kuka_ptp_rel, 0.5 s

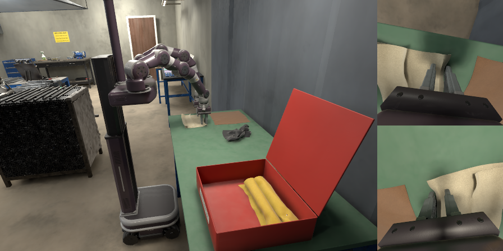R joints -32 72 34 35 0 38 -58, 474 67 13, 0 0 -100, -100 1 0, 25. L joints 6 65 28 69 -1 18 -97, 474 236 13, 0 0 -100, 100 -1 0, 24. Torso joints 888. Base. Camera 182 -1377 631, 11 91 -40, 99 -14 -4

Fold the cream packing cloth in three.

R: PTP_REL {A1 -0.01, A2 -0.09, A3 0.12, A4 0.03, A5 0.21, A6 -0.33, A7 -0.15}
R: GRIP(19.1)
L: PTP_REL {A1 0.16, A2 -0.03, A3 0.06, A4 0.04, A5 0.76, A6 -0.21, A7 -0.89}
L: GRIP(18.3)
